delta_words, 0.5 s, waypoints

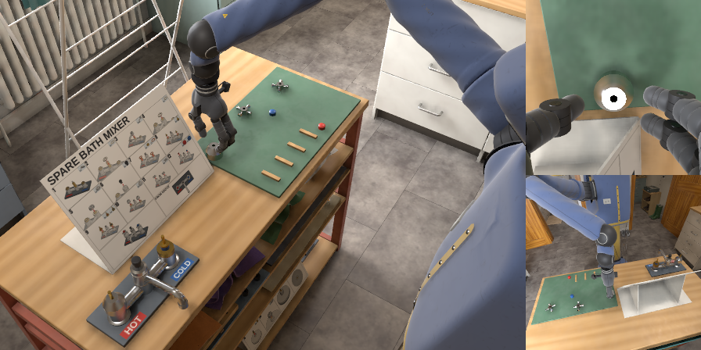R -156 1113 1151, 0 100 0, 75 0 -66, 58, tips 0 -41 177, 15 39 178, -15 40 178. Base. Camera 1192, -1 74 67, 100 1 0

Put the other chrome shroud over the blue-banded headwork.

R left 1 down 44 away 1 tipaway 0 open 1t500500500i500500500m500499500 B500500500
